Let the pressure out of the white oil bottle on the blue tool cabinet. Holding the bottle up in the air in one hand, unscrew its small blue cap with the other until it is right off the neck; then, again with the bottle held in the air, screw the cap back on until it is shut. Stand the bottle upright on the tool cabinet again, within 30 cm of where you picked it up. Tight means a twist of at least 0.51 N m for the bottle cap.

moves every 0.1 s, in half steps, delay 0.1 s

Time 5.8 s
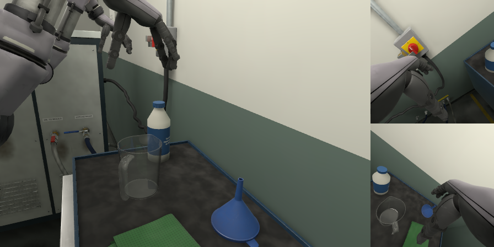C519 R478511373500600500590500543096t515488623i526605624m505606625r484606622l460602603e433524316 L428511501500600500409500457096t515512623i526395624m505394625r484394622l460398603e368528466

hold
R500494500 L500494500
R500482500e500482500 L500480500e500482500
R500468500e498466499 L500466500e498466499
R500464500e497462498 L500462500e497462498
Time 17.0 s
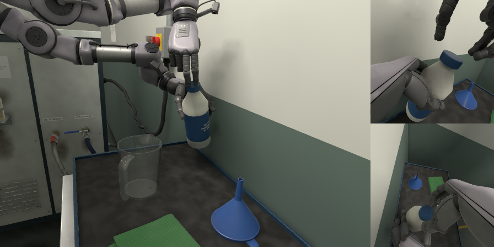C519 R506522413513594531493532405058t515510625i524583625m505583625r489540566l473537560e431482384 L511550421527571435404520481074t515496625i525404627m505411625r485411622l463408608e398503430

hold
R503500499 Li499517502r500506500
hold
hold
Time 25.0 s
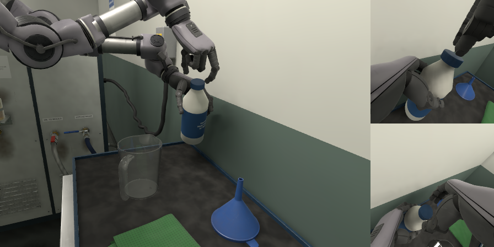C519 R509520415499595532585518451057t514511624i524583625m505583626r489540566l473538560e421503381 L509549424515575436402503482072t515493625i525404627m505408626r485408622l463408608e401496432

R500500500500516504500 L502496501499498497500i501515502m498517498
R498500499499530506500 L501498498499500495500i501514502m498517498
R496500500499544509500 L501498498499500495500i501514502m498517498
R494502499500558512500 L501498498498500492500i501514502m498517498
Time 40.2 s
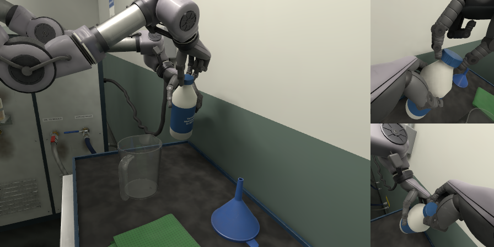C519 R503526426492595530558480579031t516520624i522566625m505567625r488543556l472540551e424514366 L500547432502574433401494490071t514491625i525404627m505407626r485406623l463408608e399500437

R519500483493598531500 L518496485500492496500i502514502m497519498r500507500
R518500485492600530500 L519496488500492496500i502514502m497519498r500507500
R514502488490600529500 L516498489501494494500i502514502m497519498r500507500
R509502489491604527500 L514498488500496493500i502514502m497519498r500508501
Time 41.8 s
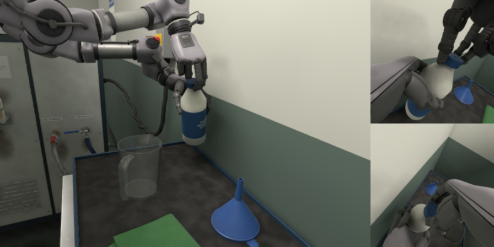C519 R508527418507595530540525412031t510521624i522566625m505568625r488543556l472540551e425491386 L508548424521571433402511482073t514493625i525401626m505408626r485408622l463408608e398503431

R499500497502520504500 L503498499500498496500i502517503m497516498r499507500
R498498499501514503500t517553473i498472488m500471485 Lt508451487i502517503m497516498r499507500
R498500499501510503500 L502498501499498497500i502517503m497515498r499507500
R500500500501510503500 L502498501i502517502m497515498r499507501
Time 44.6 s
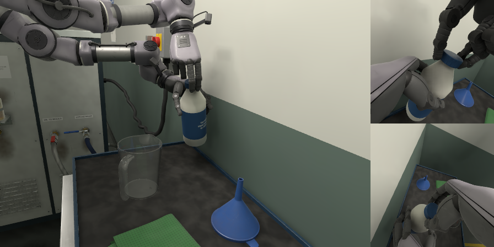C519 R507528418512595529513527405038t511517624i522568626m505571626r488543556l472540551e429484386 L508549424524569432403516481073t517494625i525401627m505410626r485410622l463408608e396505431

Rt503495500i501510500m500510500r500499505l500499505 Li502516502m497514498r499504500
Rt502498500m500505500r500499505l500499505 Lt505450487i502516502m497514498r499503500
Rt501500500i500502500m500500499r500499505l500499504 Li502517503m497514498r499503500
R500498500t501500500i500501500m500499500 Li502517503m497514498r499503500
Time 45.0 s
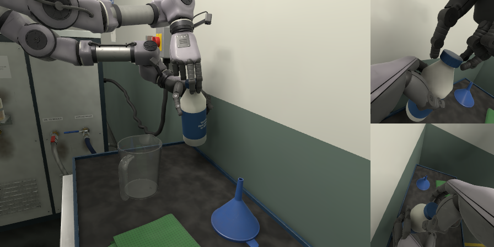C519 R507528418512595529513528405054t515512624i523580626m505582626r489541562l473538557e429484386 L508549424525569432403516481074t517494625i525401626m505410626r485410622l463408608e396505431

R499488497t500498500i500503500m500502500 L502496501502502501500t505450487i502517502m497514498r499504500
R497476493 Li502516502m497514498r499504500
R499466490 Li502517502m497514498r499504500
R497464489 Li502517502m497514498r499504500
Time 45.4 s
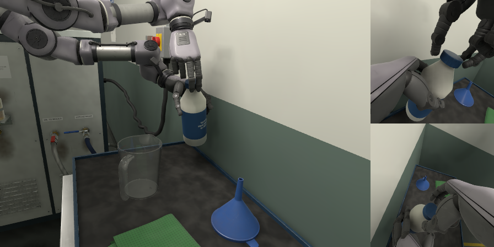C519 R507525417512595529513528405056t515511624i524582626m505583625r489540566l473538559e428485386 L508548424524570432403515482074t516494625i525401626m505410626r485410622l463408608e397504431

R500474493 Lt505450487i502517502m497514498r499504500
Li502517502m497514498r499503500
Li502517503m497514498r499504501
R500500500 Li502517503m497514498r499504501
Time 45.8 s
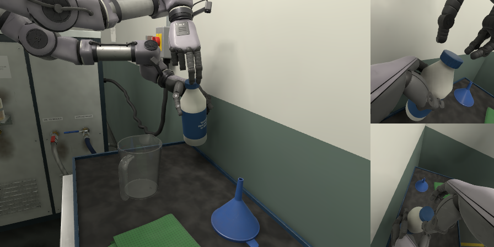C519 R506520416512595529513528405057t515511624i524583626m505583625r489540566l473538559e428485386 L508548424524570432403515482074t515494625i525401626m505410626r485409622l463408608e397504431

Li502517502m497514498r500506500
Li502516502m497515498r499505500
R501500498 L499500502i502516502m497514498r499505500
R502500489501496503500 L488512509497498498500i502517503m497514498r499506500
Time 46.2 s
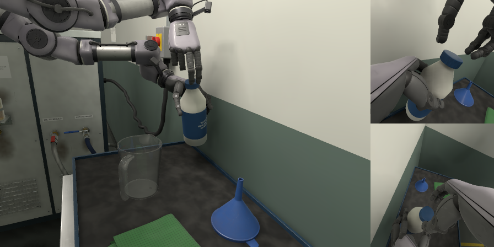C519 R506521416512595529513528405057t515511624i524583626m505583625r489540566l473538559e428485386 L508548424524570432403515482074t515494625i525401627m505409626r485409623l463408608e397504431

R503502479502494504500 L474526517493496500500i502517503m497514498r499506500
R502504469502492504500 L454540526487492502500i502516502m497514498r499506500
R500506465501490503500 L441540533483490501500i502516502m497515498r500506500
R497506461497488498500 L428534548477486503500i502516502m497515498r500506500
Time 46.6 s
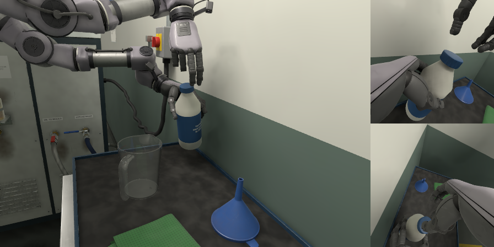C519 R506521411509595531516529406057t515511624i524583626m505583625r489540566l473538559e428490383 L501555427526565429404513477073t515494625i525401627m505409626r485409622l463408608e388515431

R495506462494486494500t500499500i500502500m500501500 L420524560475482504500i502517503m497514498r499505500
R485504466492486493500t500495500i500505500m500505500 L419528561474480505500i502517503m497514498r499505500
R480500467491490492500t500492500i501508500m500508500 L426538554475482506500i502516502m497514498r499505500
R480498472490494497500t500489500i501510500m500510500 L443542541481484505500i502516502m497515498r500506500
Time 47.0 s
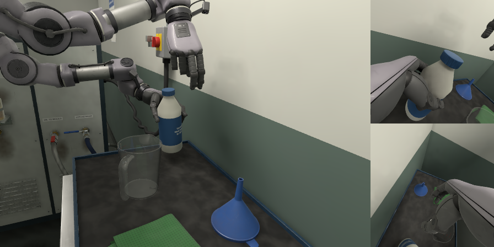C519 R505522404509595528525525407061t515509624i524585626m505585625r489540566l473538559e425498382 L487560437533554423407506465073t515494625i525402627m505409626r485409622l463408608e375527433

R483498478491496499500t500489500i501510500m500511500 L463536527489490503500i502516502m497515498r500506500
R491496488t500489500i501510500m500511500 L483532513495494501500i502517503m497514498r499505501
Rt500489499i501510499m500511500 L496530507i502517503m497514498r499505501
Ri501507499m500508500 L502524501i502516502m497515498r499506500
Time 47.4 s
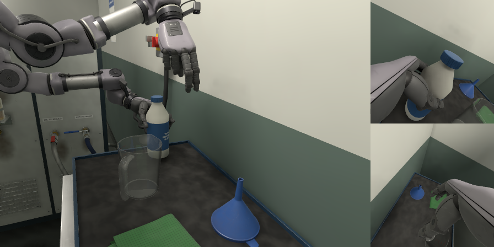C519 R501522399510597523529520406088t515495624i525599626m505598625r489540566l473538559e421503381 L478568443538547421410500457073t514494625i525402627m505409626r485409622l463408608e366532435

L502514501t507451487i502516502m497515498r499506500
R500500500 L502508501i502516502m497515498r499506500
L502504501i502517503m497515498r499506500
Li502517502m497514498r499506500
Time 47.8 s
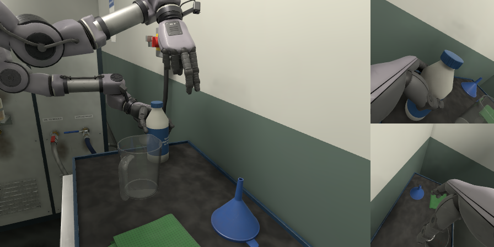C519 R501522399510597523529520406096t515488623i526604625m505606626r489540566l473538559e421503381 L479572443539547421410500456074t515494625i525401626m505409626r485409622l463408608e367532436

Li502517502m497514498r499505500
Li502516502m497514498r499504501
Li502517502m497514498r499503501
L500498500i502517502m497514498r499505500
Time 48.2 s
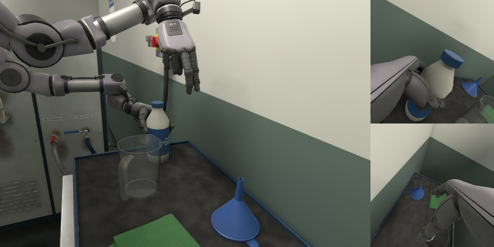C519 R501522399510597523529520406096t515488623i526604625m505606626r489540566l473538559e421503381 L479573443538548421410500456074t516494625i525401626m505409626r485409622l463408608e367531436

Li502517502m497514498r499505500
Li502517502m497514498r499505500
Li502517502m497514498r499505500
L500500500t505457491i501514502m497512498r500504500
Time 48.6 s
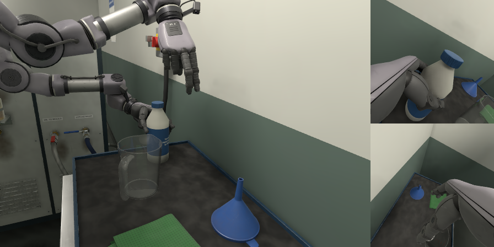C519 R501522399510597523529520406096t515488623i526604625m505606626r489540566l473538559e421503381 L479573443538548421410500456074t516494625i525401626m505410626r485409622l463408608e367531436

Lt502481499i501506501m499505499r500502500
Lt500501500i500499500m500499500r500499500
Ll500499500
Lt500499500m500499500r500499500
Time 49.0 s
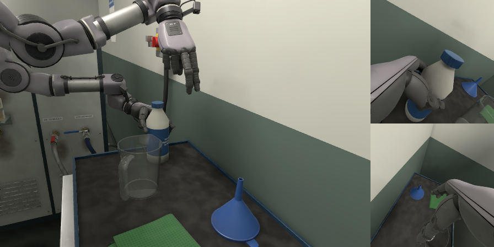C519 R501522399510597523529520406096t515488623i526604625m505606626r489540566l473538559e421503381 L479573443538548421410500456077t516497625i525401626m505409626r485409622l463408608e367531436

Lt500498500i500499500m500499500r500499500l500498499
Lt500499500m500498500r500497500l499497499
Lt500502500i500499500m500494500r499493500l499494497
Lt500506499i500497499m500491500r499490500l498492497
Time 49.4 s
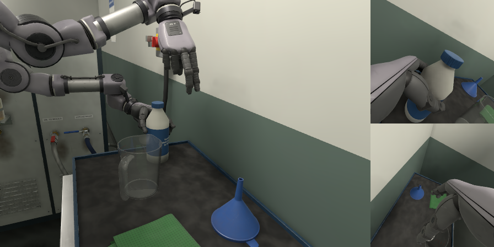C519 R501522399510597523529520406096t515488623i526604625m505606626r489540566l473538559e421503381 L479573443538547421410500456080t515498624i525399626m505407626r485407622l463409608e367531436

Lt500511499i500496498m500492499r499491500l498492496
Lt500508500i500496499r500495499l499495498
Lt500503500m500500499r500499499
L499500502i500499500m500501500
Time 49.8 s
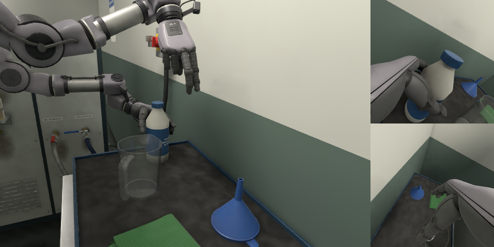C519 R501522399510597523529520406096t515488623i526604625m505606626r489540566l473538559e421503381 L479573443538547421410500456096t515509624i526395624m505398625r484396622l461400604e367531436

L496496511t500501500m500500501
L489490522t500501500m500499500r500501500
L481478540
L472468555t500501500m500498500r500499500l500498499
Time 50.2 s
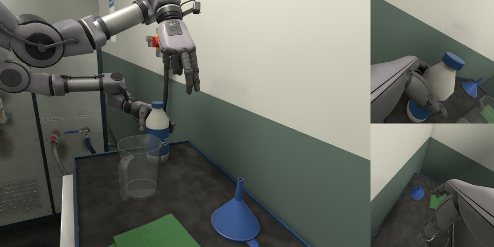C519 R501522399510597523529520406096t515488623i526604625m505606626r489540566l473538559e421503381 L478572445538548421410500456096t515509624i526394624m505398625r484397621l461401605e366532437

L466460568t500504499m500496500r500496500l499496498
L467460571
L472464560
L479474543
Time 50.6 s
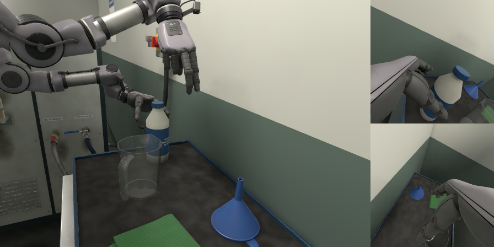C519 R501522399510597523529520406096t515488623i526604625m505606626r489540566l473538559e421503381 L471564458538548421410500456096t515512623i526394624m505394625r484394621l460398603e360533445

L489486522
hold
hold
hold
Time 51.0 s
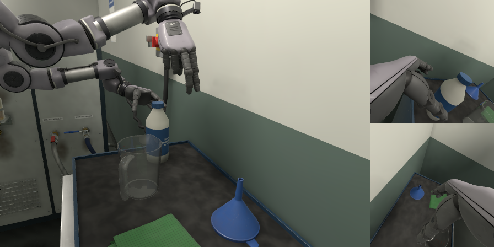C519 R501522399510597523529520406096t515488623i526604625m505606626r489540566l473538559e421503381 L468560464538548421410500456096t515512623i526394624m505394625r484394621l460398603e358533450

hold
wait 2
L498502499
hold
L498500499
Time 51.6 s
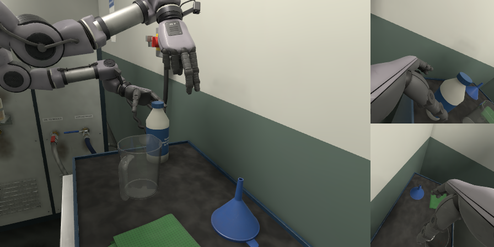C519 R501522399510597523529520406096t515488623i526604625m505606626r489540566l473538559e421503381 L468561464538547421410500456096t515512623i526394624m505394625r484394621l460398603e358533450

hold
hold
hold
hold
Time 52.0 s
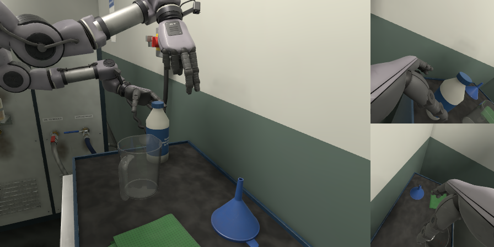C519 R501522399510597523529520406096t515488623i526604625m505606626r489540566l473538559e421503381 L468561464538548421410500456096t515512623i526394624m505394625r484394621l460398603e358533450

hold
hold
hold
hold
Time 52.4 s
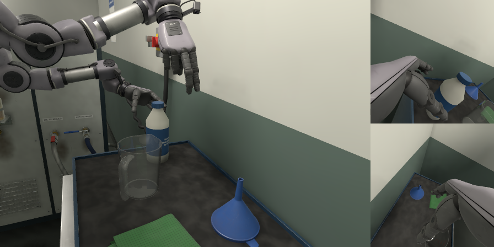C519 R501522399510597523529520406096t515488623i526604625m505606626r489540566l473538559e421503381 L468561464538547421410500456096t515512623i526394624m505394625r484394621l460398603e358533450

done
